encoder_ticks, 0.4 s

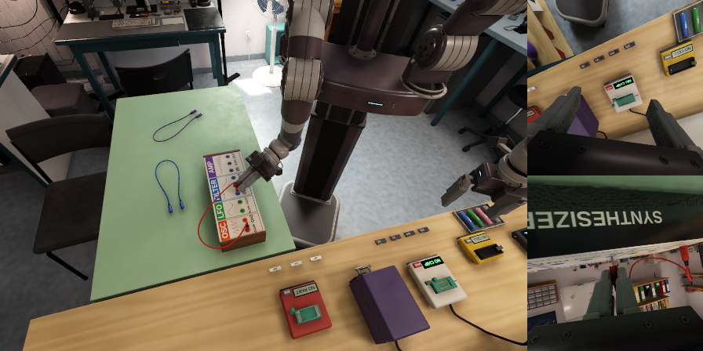R joints -12 59 55 89 40 -84 17, 419 -260 98, 77 -49 -41, 54 84 1, 10. L joints 23 20 25 105 0 30 -23, 390 328 264, 0 0 -100, 0 100 0, 94. Torso joints 906. Base. Camera 842 -65 765, -59 -16 -79, -32 95 4
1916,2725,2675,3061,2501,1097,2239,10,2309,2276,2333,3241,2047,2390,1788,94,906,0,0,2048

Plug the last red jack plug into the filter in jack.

1917,2732,2674,3053,2500,1099,2238,0,2308,2277,2333,3241,2047,2390,1789,94,906,0,0,2048
